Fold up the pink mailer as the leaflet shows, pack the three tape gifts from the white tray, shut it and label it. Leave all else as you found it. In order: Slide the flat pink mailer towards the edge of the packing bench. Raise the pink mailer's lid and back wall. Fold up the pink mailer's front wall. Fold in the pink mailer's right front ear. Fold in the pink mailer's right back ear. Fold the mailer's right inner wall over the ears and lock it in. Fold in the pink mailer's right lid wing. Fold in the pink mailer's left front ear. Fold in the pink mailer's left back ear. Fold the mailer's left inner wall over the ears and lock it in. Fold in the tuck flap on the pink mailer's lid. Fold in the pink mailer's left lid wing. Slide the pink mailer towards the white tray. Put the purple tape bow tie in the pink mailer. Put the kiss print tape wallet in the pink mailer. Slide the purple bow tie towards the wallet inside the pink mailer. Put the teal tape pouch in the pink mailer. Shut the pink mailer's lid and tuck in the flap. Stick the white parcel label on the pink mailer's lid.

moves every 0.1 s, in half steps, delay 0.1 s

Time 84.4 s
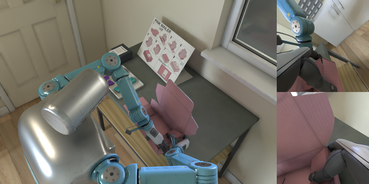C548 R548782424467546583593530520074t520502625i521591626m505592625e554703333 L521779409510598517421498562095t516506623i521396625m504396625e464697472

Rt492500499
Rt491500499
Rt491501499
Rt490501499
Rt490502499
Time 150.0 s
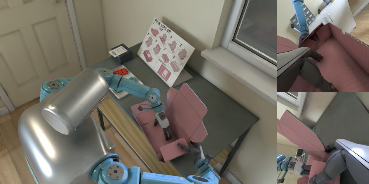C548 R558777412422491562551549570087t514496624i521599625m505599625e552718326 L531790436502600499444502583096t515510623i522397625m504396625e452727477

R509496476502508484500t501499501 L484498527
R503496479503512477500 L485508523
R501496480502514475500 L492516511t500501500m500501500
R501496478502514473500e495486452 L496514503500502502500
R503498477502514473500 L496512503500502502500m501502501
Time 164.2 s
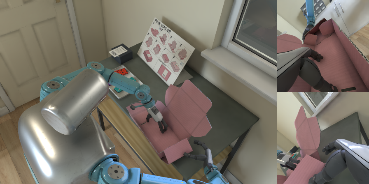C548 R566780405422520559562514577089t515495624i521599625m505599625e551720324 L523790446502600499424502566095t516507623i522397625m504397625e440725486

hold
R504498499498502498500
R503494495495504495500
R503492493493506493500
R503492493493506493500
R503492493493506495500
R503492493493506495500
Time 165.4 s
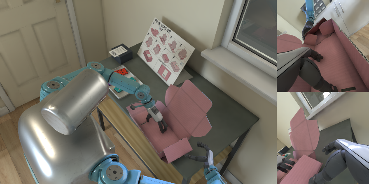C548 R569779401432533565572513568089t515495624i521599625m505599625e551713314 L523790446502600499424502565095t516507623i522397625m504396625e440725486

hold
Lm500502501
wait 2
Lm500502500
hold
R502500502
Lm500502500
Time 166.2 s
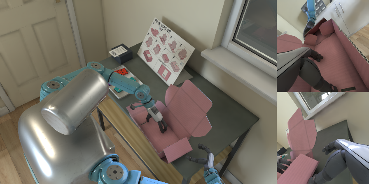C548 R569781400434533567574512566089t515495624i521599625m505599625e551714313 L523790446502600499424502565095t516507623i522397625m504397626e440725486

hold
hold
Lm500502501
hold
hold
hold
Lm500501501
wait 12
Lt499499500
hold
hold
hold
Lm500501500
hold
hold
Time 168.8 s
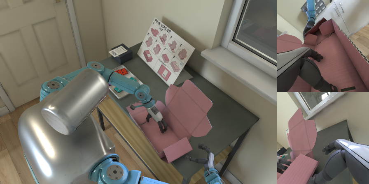C548 R570781400434533567574512566089t515495624i521599625m505599625e551714313 L522790446502600499424502565095t516506623i522397625m504396625e440725486

hold
Lm500502501
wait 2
R505512503504502497500
R505522505507504493500
R502520510507500495500
R498510514506494497500
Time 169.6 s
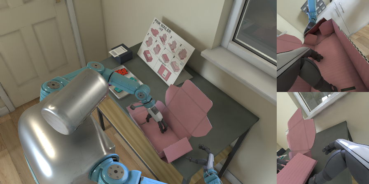C548 R570783400436533569575508566089t515495624i521599625m505599625e550717313 L522790446502600499424502565095t516507623i522397625m504396625e440725486

R497504517504492497500
R497502517504490497500
R496500515500492502500
R496496513495494507500
R498492512491496509500
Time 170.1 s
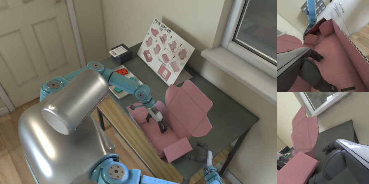C548 R569784404431532565570507571089t515495624i521599625m505599625e551720319 L523790446502600499424502565095t516507623i522397625m504396625e440725486

R496492515491494509500
R494494515491494509500
R496494515491494509500
R494494515493494509500t500500501
R494494515494494511500
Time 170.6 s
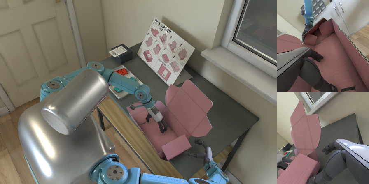C548 R567782408425530559565518574089t515495624i521599625m505599625e552716324 L523790446502600499424502565095t516507623i522397625m504396625e440725486

R494496513496494511500
R490496516498494510500t501501500
R490498516498494510500
R490498516498492512500
R486498512498494512500
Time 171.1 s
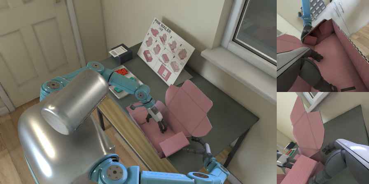C548 R565780411419524553558526577089t515495624i521599625m505599625e552716329 L523790446502600499424502565095t516507623i522397625m504396625e440725486

R479496511500498512500
R473494508502504510500
R468494505503508506500t501500500
R470494503502510500500
R472494500501510496500 Lm500502501
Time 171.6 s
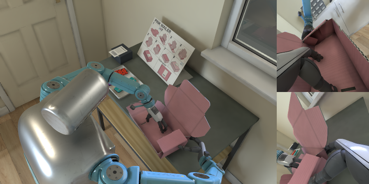C548 R559779413417517554556531577089t515495624i521599625m505599625e552716329 L522790446502600499424502565095t516507623i522397625m504396625e440725486

R474494500501510494500i500498501
R478496499501510494500
R486498500m499499500
R494500501500502498500
Lm499501501
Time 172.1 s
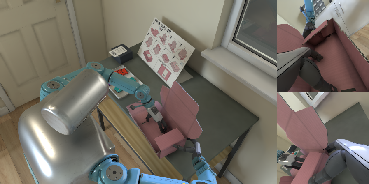C548 R553777413423520561564528572088t516496624i521599625m504599625e552713320 L522790446502600499425502566096t515507623i522397625m505397625e439725486

Ri500498500
Lt501498500m498500501
Rt499500500
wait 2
Lm498500501
Rm501499501
Lm497499501
Rm501499500
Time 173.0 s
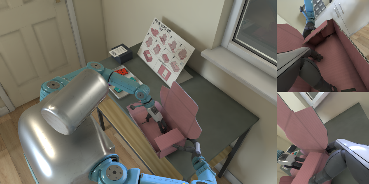C548 R553777413423520561564527572088t515495624i521598625m504599625e552713320 L522790446502600499425503566095t515507623i522397625m505397626e439725487

Lm497499500
Rt499500500
Rm500499500 Lm498499500
Ri500500501 Lm498499500
hold
Lt502499500
hold
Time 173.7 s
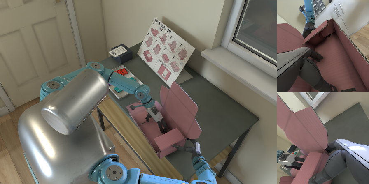C548 R553777413423520561564527572088t515495624i521598626m504598625e552713320 L522790446502600499425502566095t516507623i522397625m503396625e439725486

Ri500500499
hold
Rt499500500 Lm499500501
Rm499499500
Lt502499501
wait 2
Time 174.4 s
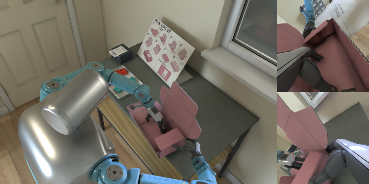C548 R553777413423520561564527572088t515495624i521598625m504598625e552713320 L522790446502600499425502566096t516507623i522397625m504396625e439725486

hold
Lm499499500
Rm501500500
hold
Rt498500500 Lm500499501
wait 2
R500502502500498500500m499500500
R499504504502496500500 Lm499499500
R497504505502494500500
R497504505500494500500
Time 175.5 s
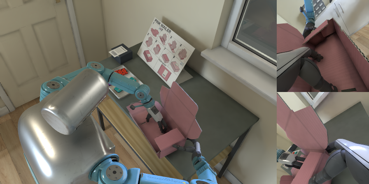C548 R553777413422520559562527573089t515495624i521599625m504599625e552714321 L522790446502600499425502566095t516507623i522397625m504396626e439725486

R497504507500494500500
R497504507502494500500
R497506507502492500500
R497506505502492500500t498502500i500499501m501499500
R497506505500494500500
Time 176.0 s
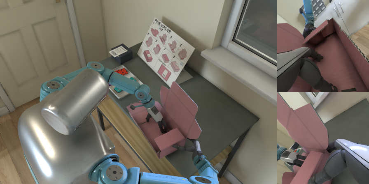C548 R553778414418519554558527577090t516494624i521599625m504599625e553714325 L522790446502600499425502566095t516507623i522397625m504396625e440725486

R495506505500494500500t497503500
R495506507502494500500
R497506507502494500500t497504500i500498500
hold
R496504503
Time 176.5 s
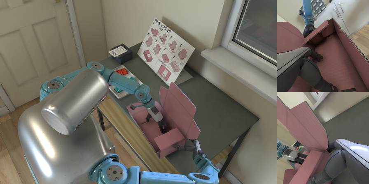C548 R552779415415519550553526580090t516493624i521598626m505599625e552715328 L522790446502600499425502566095t516507623i522397625m504396625e440725486

Rt497505501m500499500
Rt497505501
Rt497506501
Rm499498501 Lt502499500
Rt497506501
hold
Lm498499500
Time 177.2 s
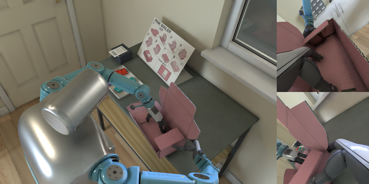C548 R552779414415519550553526580090t515494624i521599625m504599625e552716328 L522790446502600499425502566095t516507623i522397625m504396625e440725486

Rt497506501
Rt498506502
hold
Rt499506501m500498500
Rt500506501 Lm499499501
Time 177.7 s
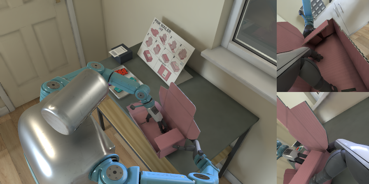C548 R552779414415519550553526581089t514495624i521598625m504599626e552716328 L522790446502600499425502566095t516507623i522397625m504396625e440725486

hold
hold
hold
Rt500505501
hold
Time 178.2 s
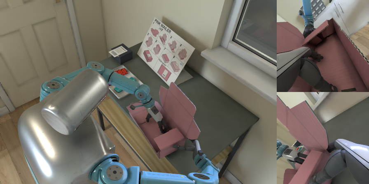C548 R552779414415519550553526581088t514496625i521598625m504598625e552716328 L522790446502600499425502566095t516507623i522397625m504396625e439725486

Rt501505500i499498500
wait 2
Rm500498500
hold
Ri500498501
hold
Rt501505501
hold
Rt501504501
Lm499499500
hold
Rt502504501
R498502502498500500500i500498500m499498500
R498500502496502503500
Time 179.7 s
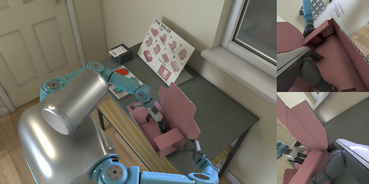C548 R552779414416519550554526581088t515495624i521598626m504598625e552716328 L522790446502600499425502566095t516507623i522397625m504396625e440725486

R496496503494504503500
R498494500494504503500 Lt503499500
R498494502494506503500
R498496502494506503500
R496496503t504504501
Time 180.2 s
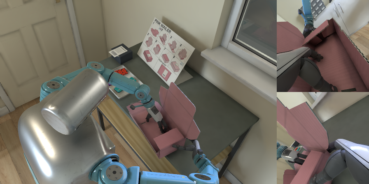C548 R552778414417519552555529578088t513496624i521598625m503599625e553714327 L522790446502600499425502566096t516507623i522397625m504396625e440725486

R497498505496504501500
R495498505t504504501m501497500
R495500505498504500500t504504501
R495500507t505504501
R495500507 Lm498499501
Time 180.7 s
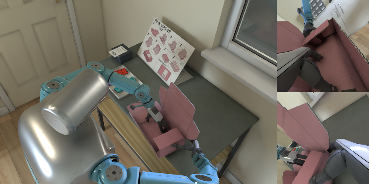C548 R551778414418521553557532576088t514495624i521598625m504599625e553712326 L522790446502600499425502566096t517507623i522397625m504396625e439725486

R495502507502500500500
R495502507504498499500
R495504507506496499500i500500501
R495504507506496499500 Lt501499501
R495504507504496497500t501504501
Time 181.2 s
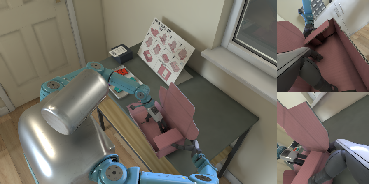C548 R551778415417520553556530577088t517495624i521598626m504598625e553713326 L522790446502600499425502566095t517507623i522397625m504397625e439725486

R495504507i500499500
R497502507502500500500t498505501i500499499m500499501 Lt501498500m498497500
R497502505
Rt497506501 Lm498496500
Rt496506502
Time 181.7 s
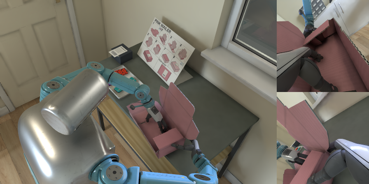C548 R551778415416519551555527579089t519494624i521598625m504598625e553715327 L522790446502600499425502566096t517507623i522397625m504397625e439725486

Rt496506501 Lm499497500
Rt495507501
Ri500501500m500499500
Rt495507501
Rt494507501 Lt500499500
Rm500499500 Lm500498501
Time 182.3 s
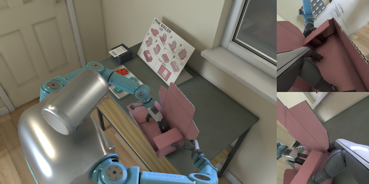C548 R551778415416519551555528579089t517494625i521599625m504598625e553715327 L522790446502600499425502566096t517507623i522397625m504396625e439725486

hold
Rt494507500
Rt494508500 Lt500498500
hold
Lm500498500
Rt494508501 Lt499498501
hold
Rt493508501
Lt499498500
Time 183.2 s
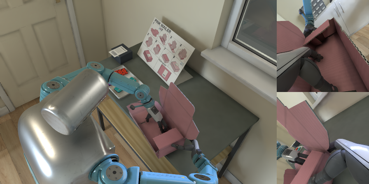C548 R551778415416519551555528579089t516495624i521599625m504599625e553714327 L522790446502600499424502565096t517507623i522397625m504396625e439725487

Rm501499500
hold
hold
Rt493509501
Rm500498500
Lt498498500
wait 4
Lm501499500
hold
Rt494509501
L498508500
L498504500
L500502498t498499501
Rt494510501 L500498498
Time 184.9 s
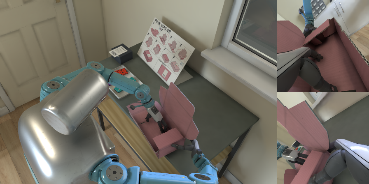C548 R551778415416519551555528579089t515495624i521599625m504598625e553714327 L522790446502600499424502565096t516506622i522397625m504395625e439724487

L500494500t499503501m500500501
L500486502t500504501m500501500
Rt500502500 L500478500
R500500500t502499500m499500500 L500470500
Rt503497500m500501500 L496462501
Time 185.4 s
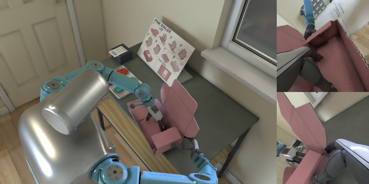C548 R550779416416519551555527579080t509503625i521599625m504597625e553715327 L522787446501600499424501565096t515510624i522397625m504396625e439723487

Rt504496499 L492458501
Rt505496499m500501500 L488460500
Rt505496499 L490468500e492476511
Rt503497500 L494484499
Rt501498500 L498496500
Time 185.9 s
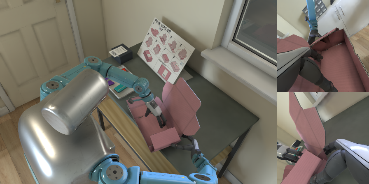C548 R550779416417519552555527579086t514498624i521599625m504598625e553715327 L520777446501600500424501565096t515510624i522397625m505396625e437718490

L500500500
hold
L500498498498496500500t500495501i500505500m500504500
L495490495496488501500t500490501i500510500m500510500
L491482493492480501500t500488500i500512500m500512500
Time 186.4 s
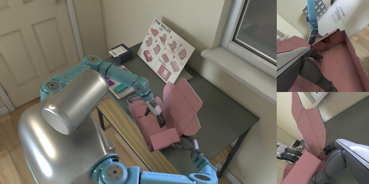C548 R550779416417519552555527579088t515496624i521599625m504598625e553715327 L520776446501600499424501565096t515509624i522398625m505396625e437717490

L488474490490472500500i500512500m500512500
L488470486488468500500i500505500m500510500
L488470486486466502500t500496498i500505500m500505500
L488476486486464502500t500497500m500504500
L489488481486464502500t500497500m500501500
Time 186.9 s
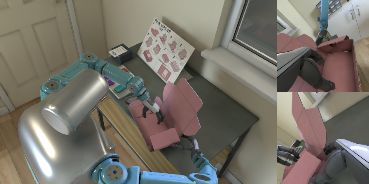C548 R550779416417519552555527579088t515496624i521599625m504598625e553715327 L517770443502599490410506543068t515496624i521412625m505413625e432715493

L489498479486464502500
L491502479486464502500t500497500i500502500m500501500
L491502479486464500500t500499500i499500500m499500500
L491502479486464500500t500499500m499501500
L491502481488464502500i500499500
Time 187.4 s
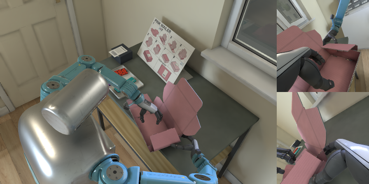C548 R550779416417519552555527579088t515496624i521599625m504598625e553715327 L514768437506598479401508510062t515492624i521415625m504414625e428720493

L491504479486464502500
L490504477486464502500e500528490
L491504479486464500500
L491504479488464500500
L488504476488466498500
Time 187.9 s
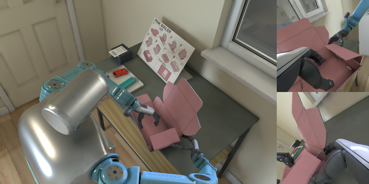C548 R550779416417519552555527579088t515496624i521599625m504598625e553715327 L512769432514594470403506476062t515492624i521414625m504415625e427728490

L488502472487466494500
L487504468488466490500
L486506464490468487500
L487508468492470487500e507546467
Re501494506 L490512473494476487500e503538469
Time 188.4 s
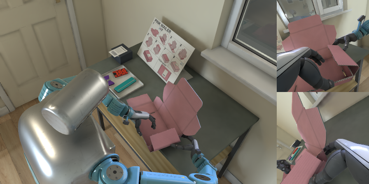C548 R550779416417519552555527579088t515496624i521599625m504598625e553715327 L509769424530589466416508447062t515492624i521414625m504415625e428740483

L493524481498484486500
L496540488502492486500
L497550494506496487500
L499546496506500489500
L500528498505500493500
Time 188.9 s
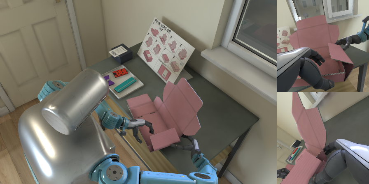C548 R550779416417519552555527579088t515496624i521599625m504598625e553714328 L508777419545584471425518436062t515492624i521414625m504415625e425750476

hold
hold
Rt500499500 L500500500
L502500500
R498504500506502497500 L508500499502498500500
